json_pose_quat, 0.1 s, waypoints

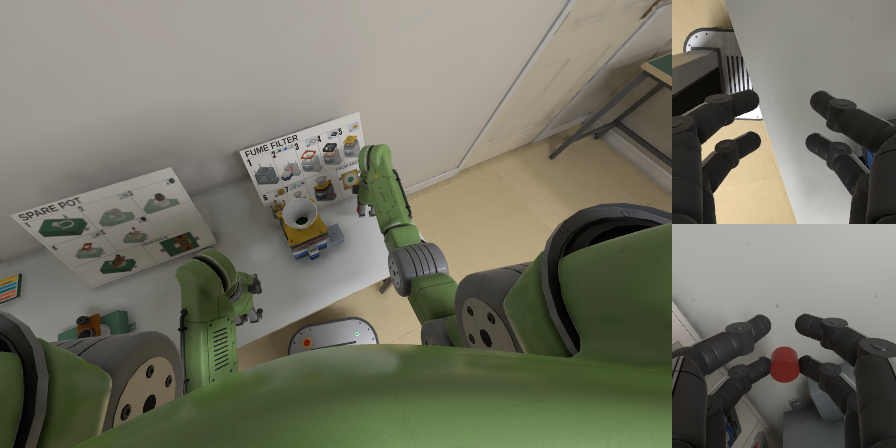R 517 -187 92, 1 0 -100, -99 13 -1, 17, tips 19 -17 147, 18 16 146, -18 18 147, -18 -17 147. L 238 188 184, 0 0 -100, 100 2 0, 37, tips 19 26 147, 18 -26 146, -18 -26 147, -18 26 147. Base. Camera 93 -10 858, 44 -7 -89, -17 -99 0
{"right": {"position": [0.517, -0.187, 0.092], "rotation": [0.002, -0.658, 0.753, -0.003], "gripper": 0.017, "thumb": [0.019, -0.017, 0.147], "index": [0.018, 0.016, 0.146], "middle": [-0.018, 0.018, 0.147], "ring": [-0.018, -0.017, 0.147]}, "left": {"position": [0.238, 0.188, 0.184], "rotation": [0.001, -0.702, -0.713, 0.002], "gripper": 0.037, "thumb": [0.019, 0.026, 0.147], "index": [0.018, -0.026, 0.146], "middle": [-0.018, -0.026, 0.147], "ring": [-0.018, 0.026, 0.147]}, "base": [0.000, 0.000, 0.000]}

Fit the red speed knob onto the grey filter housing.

{"right": {"position": [0.486, -0.124, 0.104], "rotation": [0.002, -0.745, 0.667, 0.002], "index": [0.018, 0.017, 0.147], "middle": [-0.018, 0.012, 0.145], "ring": [-0.018, -0.011, 0.145]}, "left": {"position": [0.238, 0.189, 0.184], "rotation": [0.001, -0.699, -0.715, 0.002], "gripper": 0.036, "ring": [-0.018, 0.025, 0.147]}, "base": [0.000, -0.001, -0.001]}
